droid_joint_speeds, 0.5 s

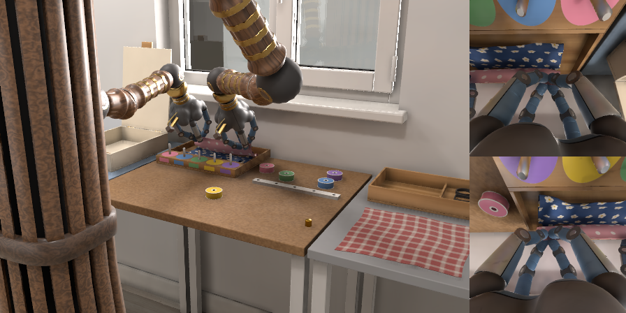R joints 26 40 -86 81 12 -69 17, 767 -11 74, 53 0 -85, 61 70 37, 6, tips 0 -13 180, 15 0 179, 0 13 179, -14 2 178. L joints -54 18 60 89 -11 -66 -54, 768 176 74, 53 0 -85, -59 71 -37, 5, tips 0 12 178, 12 1 178, 0 -12 177, -12 -2 178. Torso joints 501. Base. Camera -700 -824 560, 82 48 -30, 50 -87 0

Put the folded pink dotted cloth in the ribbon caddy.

[-0.27, 0.14, 0.25, -0.38, 0.67, -0.21, -0.32, 0.99, 0.000, 0.000, 0.000, 0.000, 0.000, 0.000, 0.000, 0.000, 0.000, 0.000, 0.000, 0.000, 0.33, 0.33, -0.09, -0.36, -0.31, -0.48, -0.13, 1.00, 0.000, 0.002, 0.001, 0.004, -0.001, 0.003, 0.000, -0.004, 0.003, -0.004, -0.001, 0.004, 0.000, 0.000, 0.000, 0.000]
